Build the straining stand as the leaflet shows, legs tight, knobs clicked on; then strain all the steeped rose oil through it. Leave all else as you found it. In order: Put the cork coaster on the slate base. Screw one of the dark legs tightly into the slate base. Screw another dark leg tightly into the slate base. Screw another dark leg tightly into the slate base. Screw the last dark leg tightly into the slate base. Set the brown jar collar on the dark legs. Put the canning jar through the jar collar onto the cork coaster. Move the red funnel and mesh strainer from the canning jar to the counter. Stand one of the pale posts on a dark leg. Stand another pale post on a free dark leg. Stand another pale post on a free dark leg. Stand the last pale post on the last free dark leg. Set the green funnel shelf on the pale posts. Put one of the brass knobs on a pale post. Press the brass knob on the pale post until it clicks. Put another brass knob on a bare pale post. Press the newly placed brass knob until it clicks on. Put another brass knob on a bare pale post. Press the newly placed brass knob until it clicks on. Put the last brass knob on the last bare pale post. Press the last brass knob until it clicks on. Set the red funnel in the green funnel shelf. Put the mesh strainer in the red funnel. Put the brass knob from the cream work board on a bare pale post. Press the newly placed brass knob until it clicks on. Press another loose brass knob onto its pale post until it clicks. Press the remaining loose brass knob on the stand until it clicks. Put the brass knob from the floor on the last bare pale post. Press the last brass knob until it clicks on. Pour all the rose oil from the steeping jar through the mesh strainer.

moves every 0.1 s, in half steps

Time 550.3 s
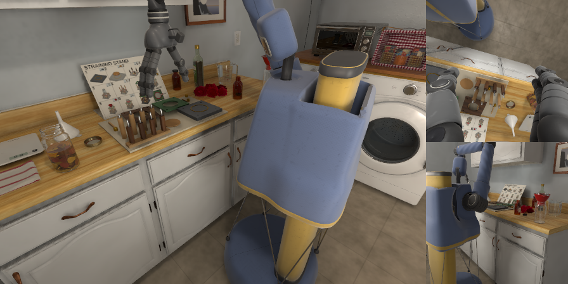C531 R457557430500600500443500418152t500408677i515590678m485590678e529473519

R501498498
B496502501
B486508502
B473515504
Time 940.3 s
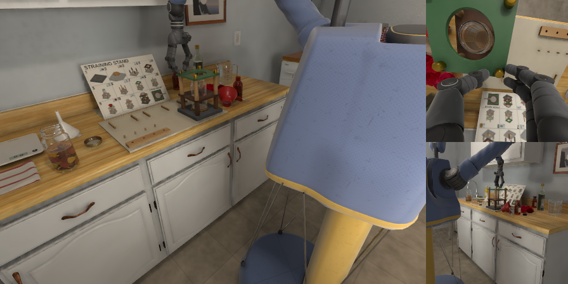C531 R452567537498600498430497428031t500472676i515526678m485526678e560463569

R484462478506500495500
R471486466509500492500e441480445
R468500463509500492500e441480443
R475502474505500494500e456482452
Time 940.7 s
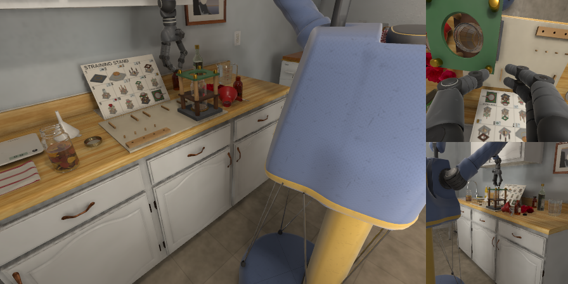C531 R447564531503600503430504429031t500472676i515526678m485526678e552458559

R488498486
hold
hold
hold
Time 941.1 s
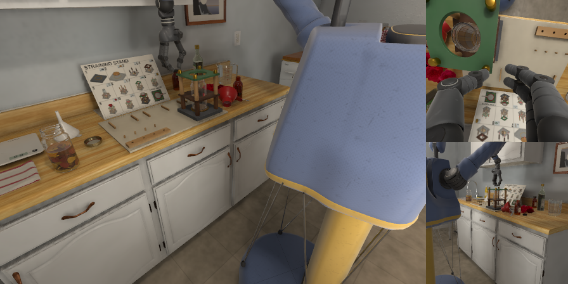C531 R446564531504600503430505429031t500472676i515526678m485526678e550457556

hold
hold
R499498494
hold
R501498496
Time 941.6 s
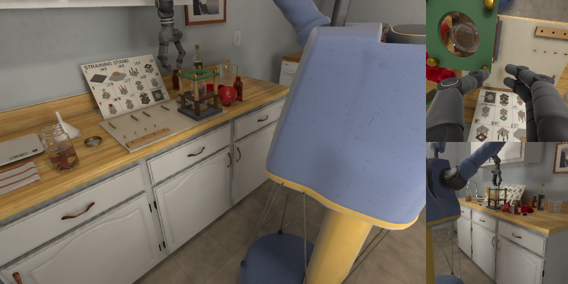C531 R446564530504600503430505429031t500473676i515526678m485526678e550457555

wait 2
R501500496
R501504496
R500508497
R501510498
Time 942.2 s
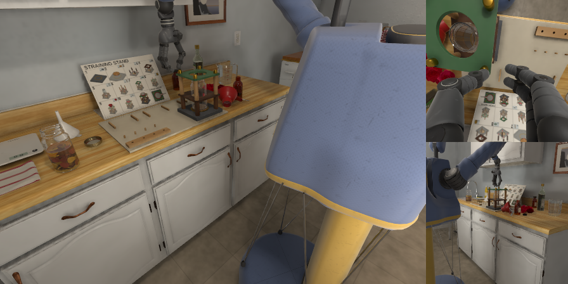C531 R446565530504600503430505429030t500473676i515526678m485526678e549457556

R502510497
R501514496t500500501
R500518497500500500500
R500520497t500498502
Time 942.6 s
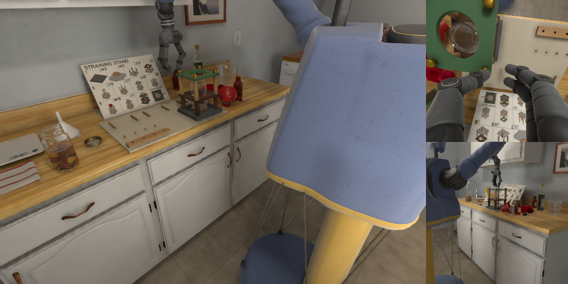C531 R446566530504600504430506429028t500475675i515526678m485526678e548458555

hold
hold
R500498497499500502500t500497503
hold
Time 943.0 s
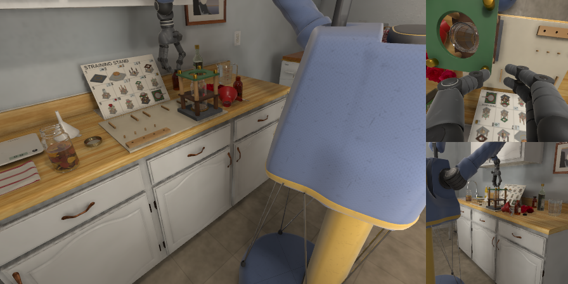C531 R446566530505600505430507429030t500473676i515526678m485526678e547457554

hold
R504502498
hold
Rt500499500
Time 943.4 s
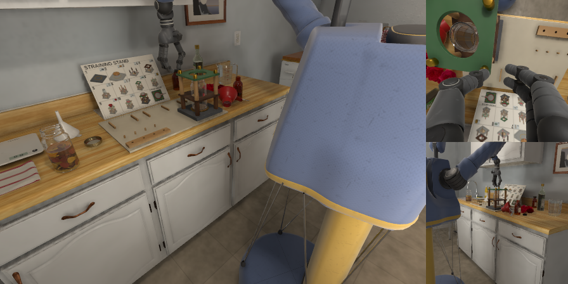C531 R446566530505600505430507429030t500473678i515526678m485526678e548457555

Rt500499500i500499500m500499500
R501490498t500499500
R501472498t500500501
R513458502498510499500t500501500e514472481
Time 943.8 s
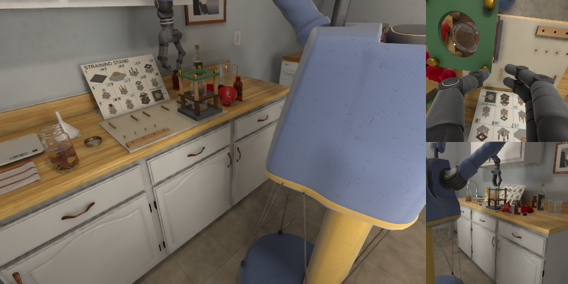C531 R446564530504600504430506429030t500472678i515525678m485525678e549457555

R530452510499528494500t500502499e520460467
R556458525501546488500e528466479
R583472540499560484500e539474495
R601488551496568482500e553478510
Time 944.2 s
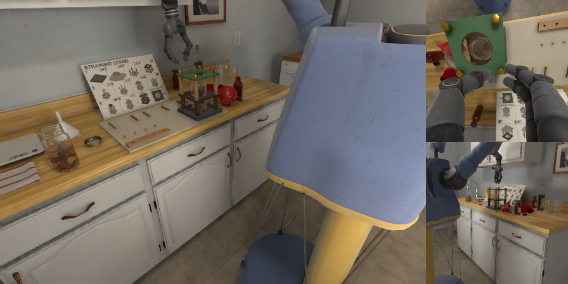C531 R457556536512599501413511452028t500474677i515525678m485525678e557449551

R609500555494570481500e562488521
R612508554493568482500e565508547
R613514553492566481500e573528570
R610524553490564483500e581546586
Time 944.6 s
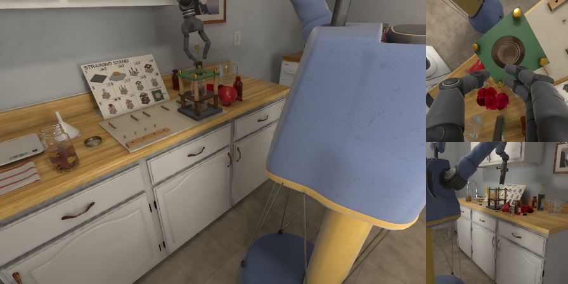C531 R480557547521597488402521498028t500474677i515525678m485525678e573449560

R607536553489562484500e590550583
R601550551488560486500e596560585
R593558545488558489500e601574589
R586572542489554492500e603592590
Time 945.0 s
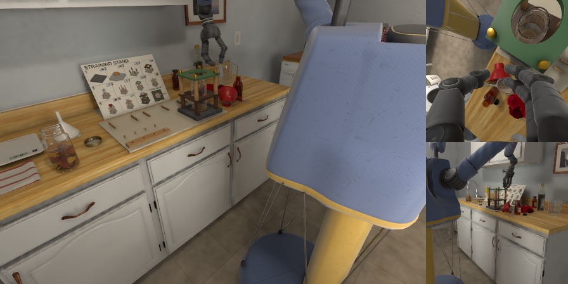C531 R501567558521593471412531537028t500474677i515525678m485525678e594462579

R580582543488550493500e605604587
R571586539489546494500e599604575
R559582532491540496500e587598561
R546574522492532497500e571584546
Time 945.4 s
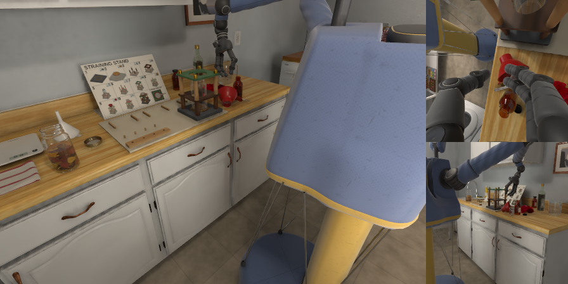C531 R515584567512590458431538561028t500474677i515525678m485525678e615482594

R534564518494524498500e557580538
R525548514496518499500e545578534
R518536509497512500500e534566525
R512520504500508500500
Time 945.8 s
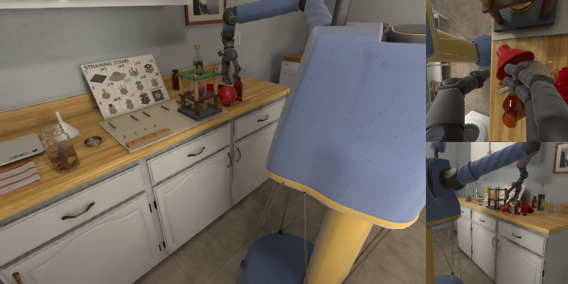C531 R521596571507588453440542569028t500474677i515525678m485525678e625497601

hold
hold
hold
hold
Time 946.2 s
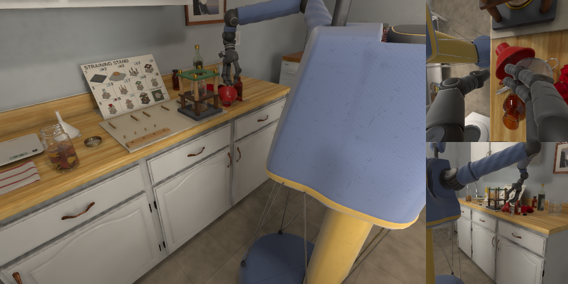C531 R521597571506588453442542570028t500474677i515525678m485525678e626499601

hold
hold
R502496501
hold
hold
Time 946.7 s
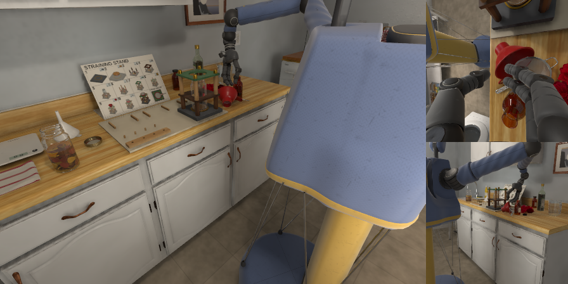C531 R522597572506588453442542570028t500474677i515525678m485525678e627499601

R501498496
hold
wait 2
R504514488499500502500
R508532479497500500500
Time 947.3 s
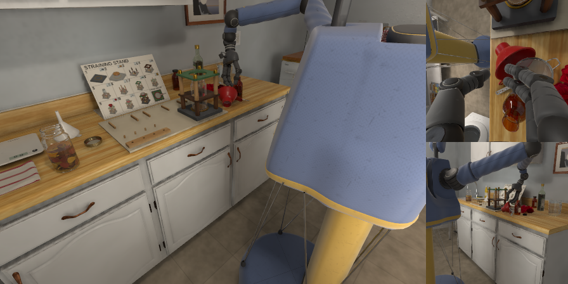C531 R522598571506588453441542570028t500474677i515525678m485525678e627500602

R508538476
R505534476e503534512
R503528480e505538514
R504522485e506536512
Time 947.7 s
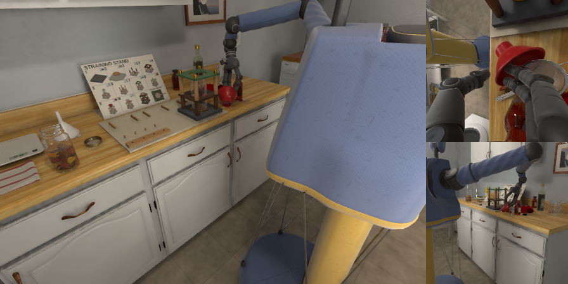C531 R523606566506587452441542569028t500474677i515525678m485525678e628506604

hold
R502500494
hold
hold
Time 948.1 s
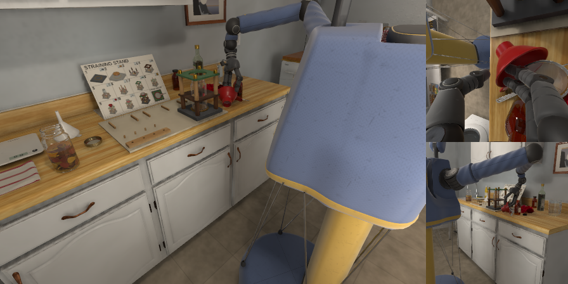C531 R523607566506587452441542569028t500474677i515525678m485525678e628508605

Rt500504500i500495500m500496500
Rt500505500m500495500
R500498497t500505500i500494500m500495500
Rt500505500i500494500m500495500
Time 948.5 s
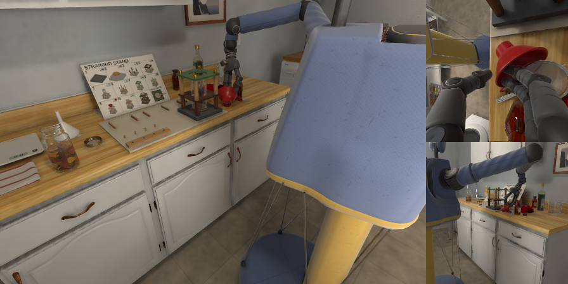C531 R523607566506587452441542569018t500479677i515520678m485520678e628508605

Rt500505500i500494500m500495500
Rt500505500i500494500m500495500
Rt500505500i500494500m500495500
Rt500505500i500494500m500495500
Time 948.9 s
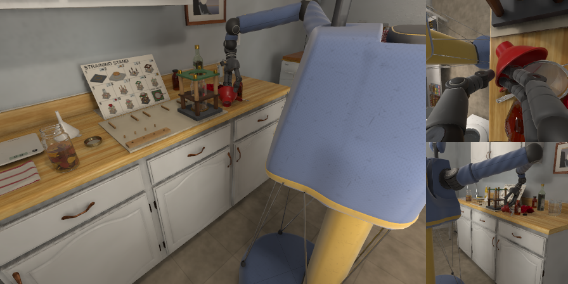C531 R523607566506587452441542569006t500485677i515513679m485515678e628508605

Rt500505500i500494500m500495500
Rt500505500i500494500m500495500
Rt500501499i500498499m500499499
Rt500506497i500495497m500496498
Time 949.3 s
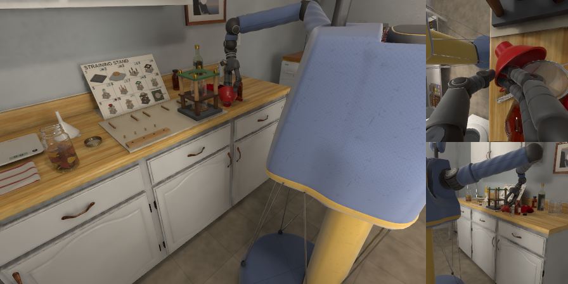C531 R523607566506587452441542569002t500486677i515510679m485512678e628508605

Rt500511494i500491495m500492496
Rt500514494i500489495m500490496
hold
Rm500490496
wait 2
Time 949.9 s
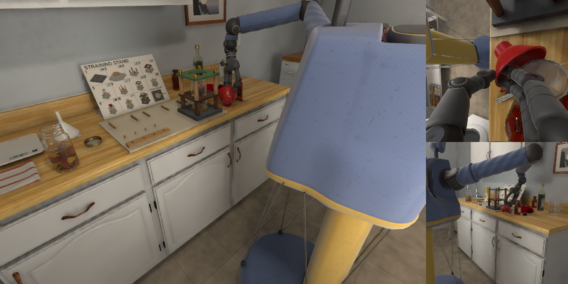C531 R523607566506587452441542569000t500488676i515509678m485512678e628508605

R502494484
R504490471
R508484463502498501500
R507478460500496503500
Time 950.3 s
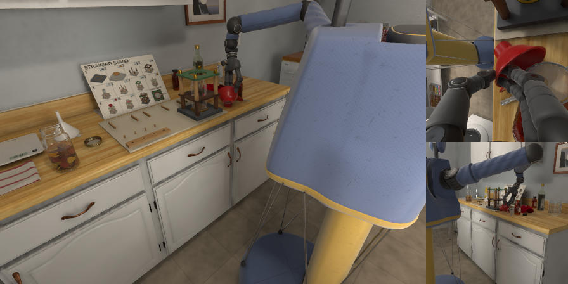C531 R524606561506588452441542569000t500488676i515509678m485512678e629509605

R507472460502494504500
R506464462505490506500
R505450466507484510500e510476490
R504438471508480513500e514470488
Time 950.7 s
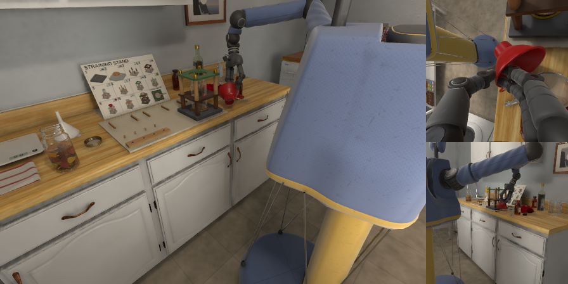C531 R525598554505590456432535565000t500488676i515509678m485512678e631506603

R502428484509478514500e515468486
R501424496511476516500e512468484
R500430500510478513500e511470486
R500442500507482510500e510476487
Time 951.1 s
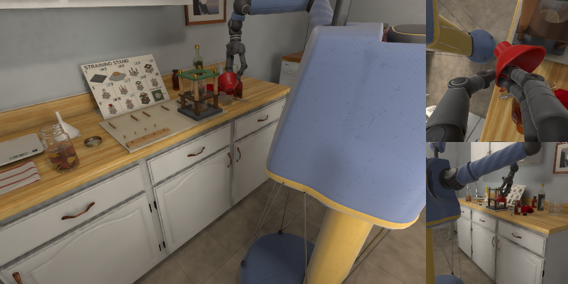C531 R526583553502593463420523555000t500488676i515509678m485512678e634498600

R501458498507486508500
R501470498505490506500
R500484497
hold
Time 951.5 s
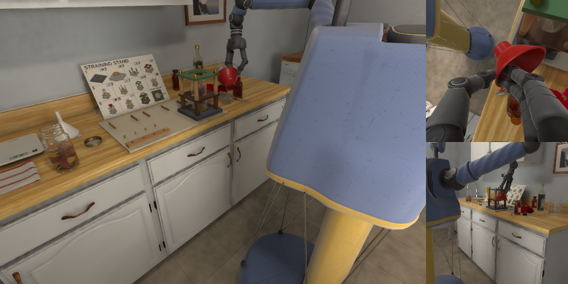C531 R525579554500594466416519551000t500488676i515509678m485512678e635496599

hold
hold
R501496496
hold
